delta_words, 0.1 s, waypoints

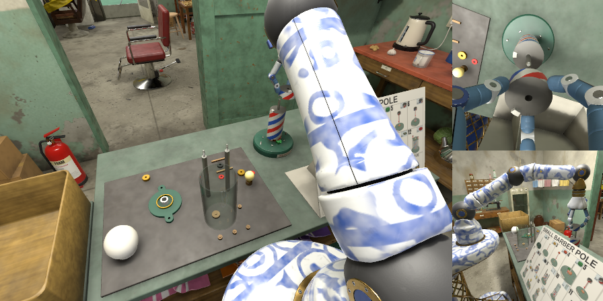R 192 334 673, 0 100 0, 98 0 19, 50, tips 0 -32 146, 29 17 146, -29 17 146. Base. Camera 589, -1 66 75, 100 1 0

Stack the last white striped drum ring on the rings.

R left 13 down 13 away 14 tipaway 0 close 14t500509498i489494496m511494496 B500500500
